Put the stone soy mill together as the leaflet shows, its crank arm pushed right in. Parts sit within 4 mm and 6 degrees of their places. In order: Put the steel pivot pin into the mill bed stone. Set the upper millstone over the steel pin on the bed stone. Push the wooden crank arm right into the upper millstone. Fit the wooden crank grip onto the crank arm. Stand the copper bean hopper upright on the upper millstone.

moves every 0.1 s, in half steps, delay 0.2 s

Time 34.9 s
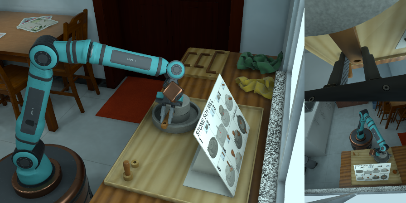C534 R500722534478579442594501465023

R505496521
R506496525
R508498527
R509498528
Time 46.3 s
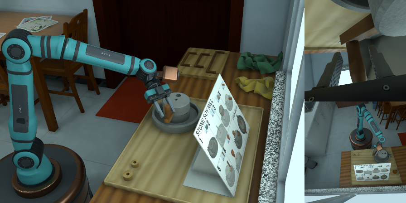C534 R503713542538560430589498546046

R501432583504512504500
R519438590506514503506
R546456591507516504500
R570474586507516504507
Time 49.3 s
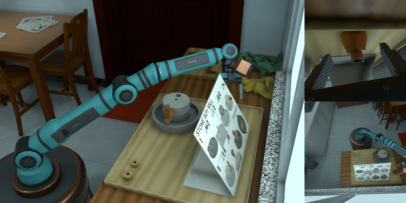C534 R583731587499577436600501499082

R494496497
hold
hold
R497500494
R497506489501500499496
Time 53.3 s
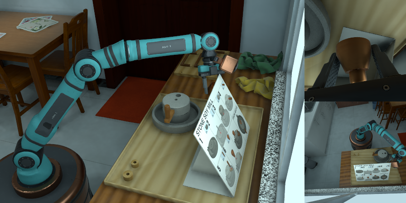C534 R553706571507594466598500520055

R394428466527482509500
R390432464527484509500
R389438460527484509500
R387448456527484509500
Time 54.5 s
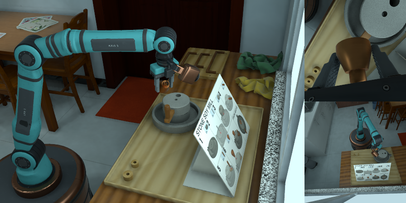C534 R497689547491598515587500550055

R452600443523482516500
R462608447523484516500
R471610453522484518500
R475612457520482519500
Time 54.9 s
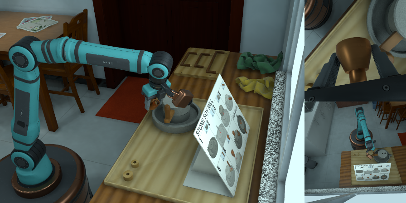C534 R487706536479594528580500559055

R481612462519482518500
R485602469517486517500
R488588478513490512500
R491564486509492508500
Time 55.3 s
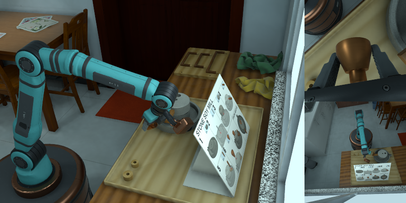C534 R482726529465586537574500568055

R494542492
R497522497501498501500
R499510499
hold
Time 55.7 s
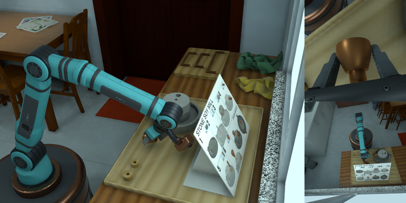C534 R481738526459582540571500571055

hold
R499498501
hold
hold
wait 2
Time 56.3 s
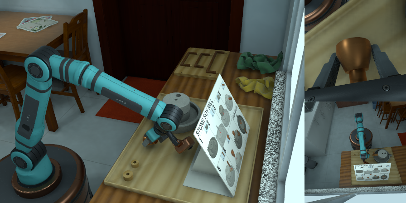C534 R481739526459582540571501571055

hold
R500498500
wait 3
R499496501500500500510
R499496501500500500507
hold
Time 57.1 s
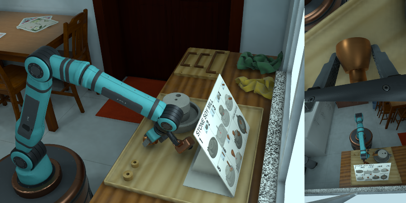C534 R482739527459582540571501571064

hold
hold
R499498499496500493500
R499498499488500486500
R499498499477500475500
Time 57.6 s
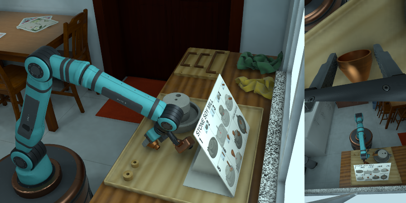C534 R482739527459582540571501571062

R501498499465500464500
R503498497458500457500
R503498497454498453500
R504498496452498452500
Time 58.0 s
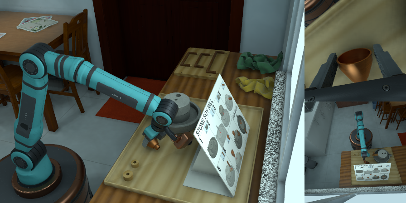C534 R482739526470591530571500571062

R504498496452500449500
R503496494452500449500
R503496494451500450500
R503494494451500450500
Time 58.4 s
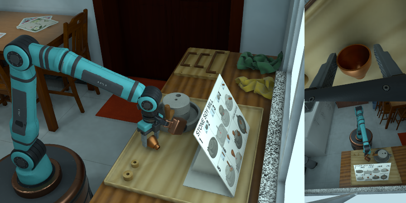C534 R483740526501600498571500571062

R504496496452500452500
R503494497454500453500
R501494499456500456500
R501494499459498459500
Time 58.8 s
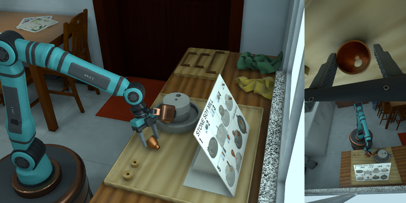C534 R484739524530590469571501570062

R500494500464498460500
R500496500467498465500
R500496500472500471500
R503496500481500479488
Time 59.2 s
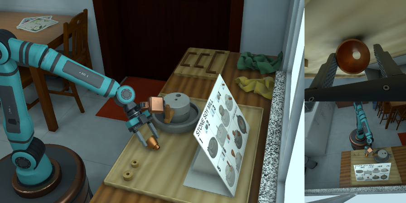C534 R484739524550570449571500571062

R501496499490500488500
R499496499
hold
R497496500500500500496
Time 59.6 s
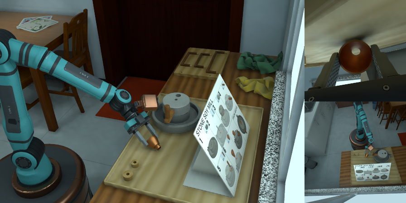C534 R485738524558558442571500571054

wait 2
R499492499
R497484500
R497466506503498503500
R496450513507496507500
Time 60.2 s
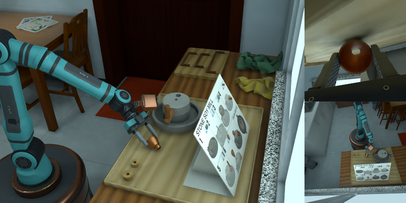C534 R484738524558558442571500571054

R498430526516494515500
R498418537522492521500
R500410555528490529500
R502410568530488532500
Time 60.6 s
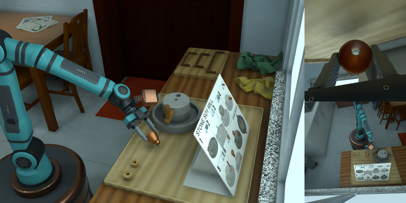C534 R484729527555564447569500572054

R510412582533486537500
R516414590535484539500
R529420597536484540500
R538426600536486543500
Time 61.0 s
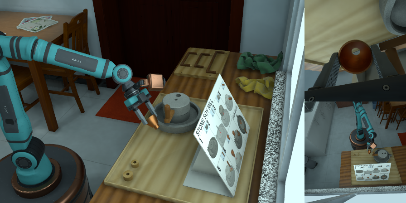C534 R485714539543583464564500577054

R550436598535486544500
R560446596534486543500
R572458593532486544500
R579470589531486546500
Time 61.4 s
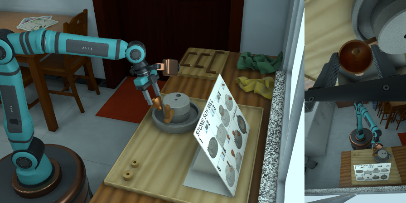C534 R492702554525596484558498582054

R583488581529486545500
R581504574528486543500
R568518559524490536500
R551526543518492531500
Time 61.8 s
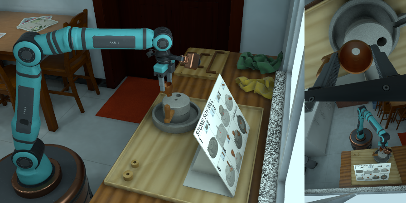C534 R507696572496600506550497587054

R530526523510496521500
R514520511506498511500
R503512503
hold
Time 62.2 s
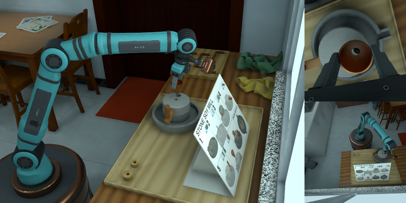C534 R516701580478596516546496589054

hold
hold
hold
R499500499
R497506500
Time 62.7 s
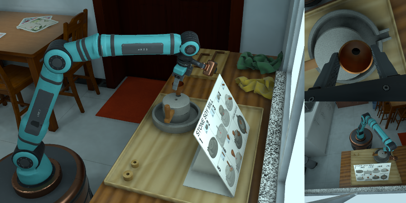C534 R517702580477596517546496589054

R497514500
R497520500
R499522499
R499520499
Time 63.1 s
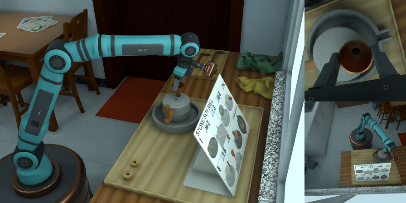C534 R517705580477596517546496589054

R499514499
R496508499
R496504499
hold
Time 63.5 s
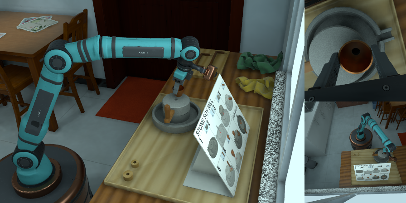C534 R517708580477596517546496589054

hold
R499500499500500500524
hold
hold
